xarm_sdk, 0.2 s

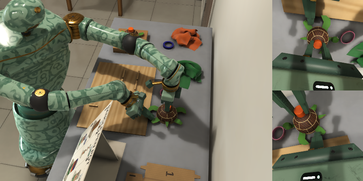R 676 236 20, 57 44 -70, 61 -79 0, 0. L 711 300 73, -1 1 -100, -52 85 1, 27. Base. Camera 1206 -338 1047, -50 45 -74, 68 74 0
right.set_servo_cartesian([676.2, 235.6, 20.0, -180.0, -45.6, 37.5])
right.set_gripper_position(0)
left.set_servo_cartesian([710.5, 300.4, 72.7, 179.3, 0.1, -148.6])
left.set_gripper_position(208)
base.move(0.0, 0.0, 0.0)

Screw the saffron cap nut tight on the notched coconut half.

right.set_servo_cartesian([676.5, 235.9, 19.2, -179.9, -45.5, 37.5])
left.set_servo_cartesian([710.3, 300.5, 69.9, 179.4, -0.1, -165.1])
left.set_gripper_position(0)
base.move(-0.1, 0.2, 0.0)
